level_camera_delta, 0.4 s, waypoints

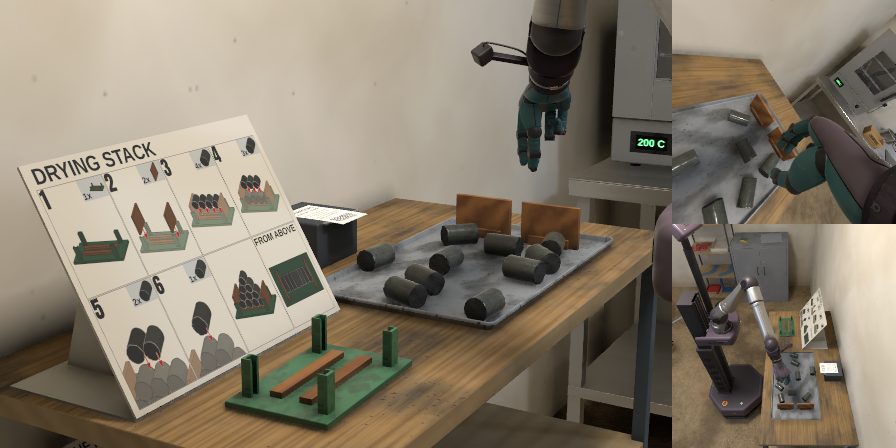R 298 332 1696, 0 100 -1, 5 1 100, 29, tips 15 25 124, 24 69 126, 6 69 125, -10 40 66, -21 39 60. Base. Camera 502, 0 25 97, 100 1 0

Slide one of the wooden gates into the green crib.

R550563598501557499499t500500500i500499500m500500500r500500500l500501500 B500500500
